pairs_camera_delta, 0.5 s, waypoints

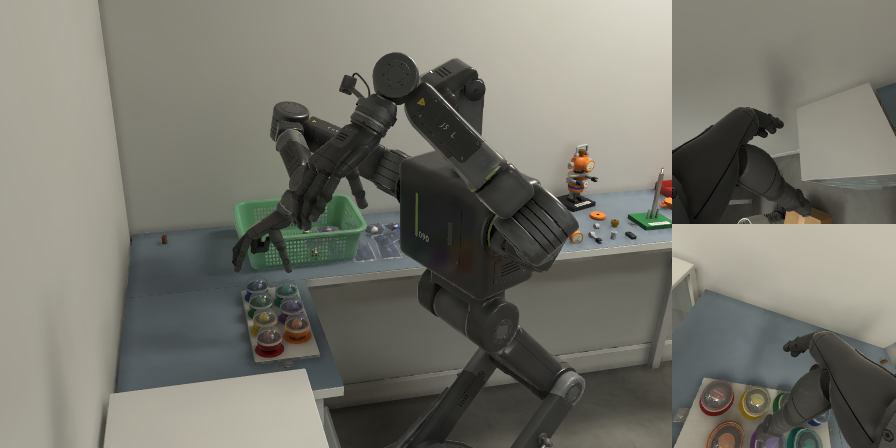R -170 100 1611, -2 98 21, -100 -3 4, 96, tips 16 -13 123, 23 105 124, 6 106 125, -10 40 65, -21 39 60. L -8 -22 1082, -1 91 42, 84 -23 49, 96, tips 15 12 123, 21 -106 124, 4 -106 125, -13 -107 122, -28 -104 102. Base. Camera 952, 0 -91 -42

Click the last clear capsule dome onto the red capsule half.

R: position x=-2 y=-3 z=+6 rotation rx=+0.3 ry=+0.0 rz=+0.0 thumb thumb_x=+0 thumb_y=+0 thumb_z=+0 index index_x=+1 index_y=+0 index_z=+0 middle middle_x=+0 middle_y=+0 middle_z=+0 ring ring_x=+0 ring_y=+0 ring_z=+1 little little_x=+0 little_y=+0 little_z=+0 | L: position x=+0 y=+0 z=+0 rotation rx=-0.1 ry=+0.1 rz=-0.2 | base forward=+0 left=+0 turn_left=+0.0
